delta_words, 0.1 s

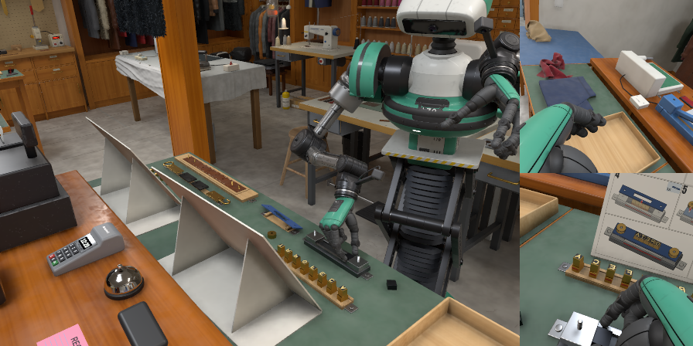R 188 624 858, 25 90 -36, -81 0 -58, 12, tips 15 28 124, 15 66 126, 7 45 62, -10 43 56, -22 42 51. L 372 274 724, -73 63 -27, -38 -4 92, 96, tips 15 12 123, 21 -106 124, 4 -106 125, -13 -107 122, -28 -104 102. Camera 1499, -2 42 91, 100 5 0

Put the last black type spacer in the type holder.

R up 4 ccw 1 open 8t500494500i500506500m500499507r500498506l500498505 L right 0
